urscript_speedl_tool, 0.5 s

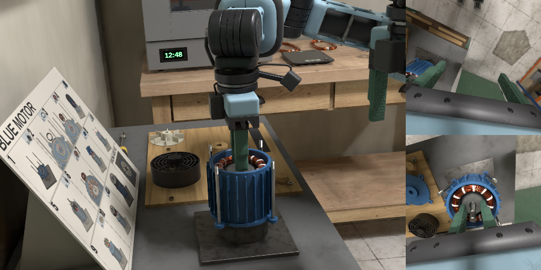R 42 331 729, 0 100 0, 10 0 -100, 28. L 248 228 579, 0 100 0, 29 0 -96, 110. Base. Camera 479, -2 36 93, 100 6 0

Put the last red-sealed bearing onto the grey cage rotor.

speedl(in_tool([0.009, -0.039, -0.164, 0.00, 0.00, 0.00]), a=5) # right
rq_move(163) # right
speedl(in_tool([0.000, 0.000, 0.000, 0.00, 0.00, 0.00]), a=5) # left
rq_move(0) # left
set_base([0.000, 0.000, 0.000])
